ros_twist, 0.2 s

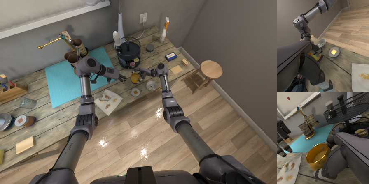R 595 -12 94, -40 79 -47, 89 45 0, 65, tips 14 8 124, 24 87 125, 5 89 125, -12 41 57, -27 39 53. L 536 128 155, 0 -1 -100, 0 100 -1, 96, tips 15 9 124, 26 -102 125, 5 -102 125, -11 -40 67, -27 -38 60. Base. Camera 216 -5 754, 36 -3 -93, -8 -100 0

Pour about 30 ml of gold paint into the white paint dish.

right_twist: {linear: {x: -0.013, y: -0.226, z: 0.012}, angular: {x: -0.13, y: -0.10, z: 0.15}}
right_gripper: {position: 0.051}
right_thumb: {thumb_x: 0.007, thumb_y: 0.000, thumb_z: 0.000}
right_index: {index_x: 0.000, index_y: 0.000, index_z: 0.000}
right_middle: {middle_x: 0.000, middle_y: 0.000, middle_z: 0.000}
right_ring: {ring_x: 0.000, ring_y: 0.000, ring_z: 0.000}
right_little: {little_x: -0.001, little_y: 0.004, little_z: -0.008}
left_twist: {linear: {x: -0.016, y: -0.050, z: -0.040}, angular: {x: 0.04, y: 0.00, z: -0.13}}
left_gripper: {position: 0.096}
left_thumb: {thumb_x: 0.000, thumb_y: 0.000, thumb_z: 0.000}
left_index: {index_x: 0.000, index_y: 0.000, index_z: 0.000}
left_middle: {middle_x: 0.000, middle_y: 0.000, middle_z: 0.000}
left_ring: {ring_x: 0.000, ring_y: 0.000, ring_z: 0.000}
left_little: {little_x: 0.000, little_y: 0.000, little_z: 0.000}
cmd_vel: {linear: {x: 0.000, y: 0.000}, angular: {z: 0.00}}
